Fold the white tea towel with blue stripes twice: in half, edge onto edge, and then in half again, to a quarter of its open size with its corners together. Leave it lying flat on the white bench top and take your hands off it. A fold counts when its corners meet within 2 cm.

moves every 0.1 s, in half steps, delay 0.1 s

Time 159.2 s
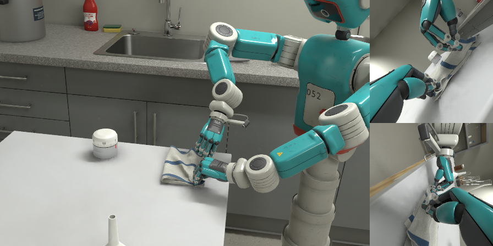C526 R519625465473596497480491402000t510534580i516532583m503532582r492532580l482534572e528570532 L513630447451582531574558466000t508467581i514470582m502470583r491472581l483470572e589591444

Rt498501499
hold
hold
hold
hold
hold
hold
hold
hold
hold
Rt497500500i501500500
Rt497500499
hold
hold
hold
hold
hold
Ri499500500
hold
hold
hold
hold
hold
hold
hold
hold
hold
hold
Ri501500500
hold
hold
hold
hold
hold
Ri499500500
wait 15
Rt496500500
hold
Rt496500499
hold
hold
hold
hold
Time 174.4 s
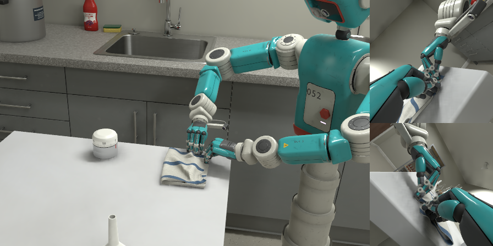C526 R514630476490580441489440420000t509538580i514530582m503530584r492528580l483530572e532595559 L521630472451580533574559468000t508463580i514470582m502470583r491471581l482470572e598595437

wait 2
R503500499502500501500
R503496502
R502492504503502499500
R502490508t502507497i498493497m501494497
R503492511500500500500t502503499i499495498m500495497
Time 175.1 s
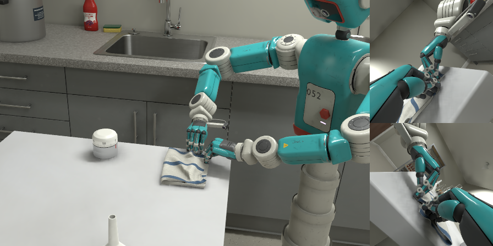C526 R514629476490581442489441420000t509538580i514530582m503530584r492528580l483530572e532594559 L521630472451580533574559468000t508463580i514470582m502470583r491471581l482470572e598595437

R503496511
R503498506t501506497i496494497
Rt502509496i497492496m501496498
Rt503510496i498491496m501495498
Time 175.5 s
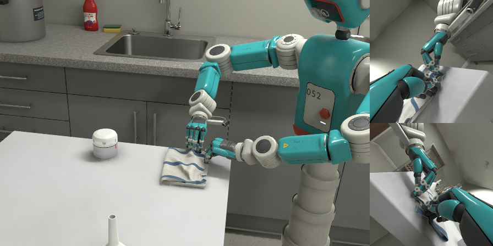C526 R513629478490581442489441420000t508536580i513531582m502529583r492528580l483530572e532593561 L521630472451580533574559468000t508463580i514470582m502470583r491471581l482470572e598595437

Rt502495502i501500500m501501500r500502500l500502500
Rt501493502i498502501m501503499r500504500l499504500
hold
hold
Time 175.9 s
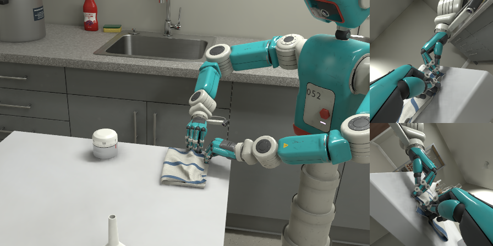C526 R513629478490581442489441420000t509535581i515532583m502530583r492530580l483531572e532593561 L521630472451580533574559468000t508463580i514470582m502470583r491471581l482470572e598595437

Rl500501500
Rt501500500i500497499m500499500
hold
Rt500499500i501498499
Rt500497500i500499500m500500499
Rt499496500m500501500
Ri500501500
